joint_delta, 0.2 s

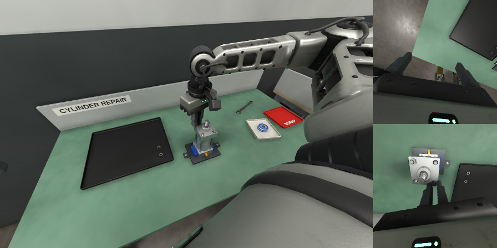R joints 112 64 -113 123 -83 82 53, 363 -254 159, 0 0 -100, -6 100 0, 12. L joints -31 133 36 112 123 -74 42, 395 257 253, 0 0 -100, 0 -100 0, 110. Torso joints 451. Base. Head -33 45. Camera 108 -44 477, 59 -39 -71, -54 -84 0

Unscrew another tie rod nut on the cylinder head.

R495498505502499501225488 L500500499501499501500500 B500500500 E501500
